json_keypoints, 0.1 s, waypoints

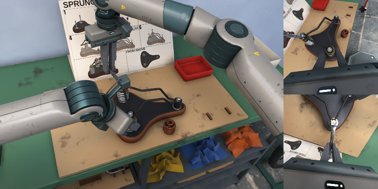R 728 32 120, 1 1 -100, -20 98 0, 12. L 518 31 78, 25 -52 -82, -90 -43 0, 37. Base. Camera 109 207 676, 61 -31 -73, -38 -92 8
{"right": {"points": [727.1, 31.6, 239.8, 731.1, 16.6, 119.8, 724.8, 48.0, 119.9]}, "left": {"points": [488.2, 93.1, 176.5, 492.1, 18.7, 78.1, 543.8, 43.5, 78.1]}, "base": [0.0, 0.0, 0.000]}

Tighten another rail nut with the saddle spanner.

{"right": {"points": [729.4, 4.5, 240.0, 728.2, -5.1, 120.0, 730.0, 14.8, 120.0]}, "left": {"points": [487.9, 92.7, 177.0, 496.7, 20.3, 78.7, 540.1, 41.6, 78.8]}, "base": [-0.1, -0.6, 0.000]}
